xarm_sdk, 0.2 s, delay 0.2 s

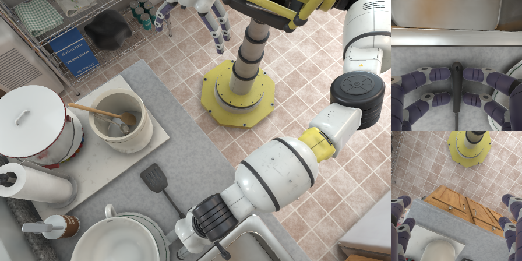R 449 -129 228, 0 0 -100, -12 99 0, 202, tips 29 -117 235, 29 116 235, -29 116 235, -29 -116 235. L 1018 205 3, 20 -8 -98, 91 -36 21, 23, tips 29 24 210, 29 -25 210, -29 -25 211, -29 26 211. Camera 985 199 999, -28 -16 -95, -50 86 0
right.set_servo_cartesian([448.7, -129.0, 227.9, 179.9, 0.0, -173.3])
right.set_gripper_position(850)
right.move_thumb(29.5, -116.6, 234.7)
right.move_index(29.5, 116.4, 234.7)
right.move_middle(-29.5, 116.4, 234.7)
right.move_ring(-29.5, -116.4, 234.7)
left.set_servo_cartesian([1018.5, 204.6, 3.4, 167.8, 0.1, 68.2])
left.set_gripper_position(99)
left.move_thumb(29.4, 23.7, 210.5)
left.move_index(29.5, -25.3, 210.5)
left.move_middle(-29.5, -25.1, 210.6)
left.move_ring(-29.5, 25.8, 210.8)

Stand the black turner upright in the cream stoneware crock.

right.set_servo_cartesian([448.7, -128.9, 228.0, 179.9, 0.0, -173.3])
left.set_servo_cartesian([1018.7, 204.7, 3.2, 167.7, 0.1, 68.2])
left.set_gripper_position(60)
left.move_thumb(29.4, 20.0, 210.6)
left.move_index(29.5, -19.2, 210.5)
left.move_middle(-29.5, -17.5, 210.6)
left.move_ring(-29.5, 19.6, 210.8)
